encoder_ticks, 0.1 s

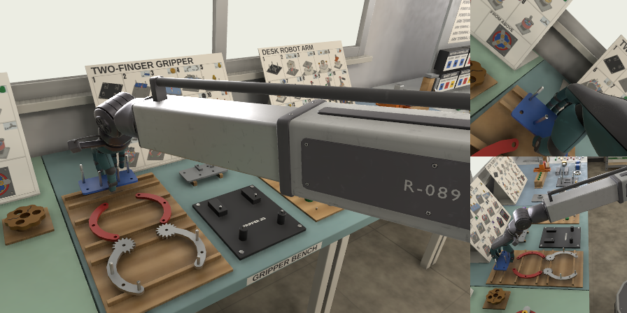R joints -22 80 262 -15 -45 25, 839 294 50, 0 0 -100, 100 7 0, 52, tips 16 12 123, 21 80 123, 4 79 123, -13 79 120, -28 75 108. Torso joints 637. Base. Camera 83 401 510, 75 -45 -48, -49 -87 5
1800,2957,262,1876,1534,2332,52,16,12,123,21,80,123,4,79,123,-13,79,120,-28,75,108,637,0,0,2048

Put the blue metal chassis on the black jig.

1827,2956,224,1896,1540,2296,38,16,27,120,21,69,122,4,73,122,-12,76,120,-28,75,108,637,0,0,2048
